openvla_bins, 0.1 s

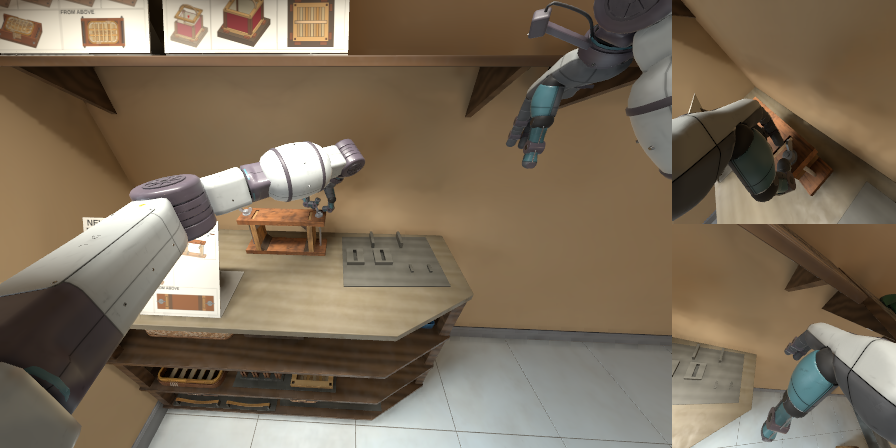R 384 -156 460, 0 81 58, 42 -53 74, 119, tips 21 -14 152, 30 130 154, 6 130 155. L -65 -50 844, 0 82 58, 93 21 -30, 13, tips 24 -35 133, 26 -82 136, 9 -55 93. Camera 643, 0 -82 -58

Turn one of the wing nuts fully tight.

128 128 128 128 128 128 255 128 128 128 128 128 128 128 128 128 128 130 130 128 142 138 29 128 128 128 128 128 128 128 128 128
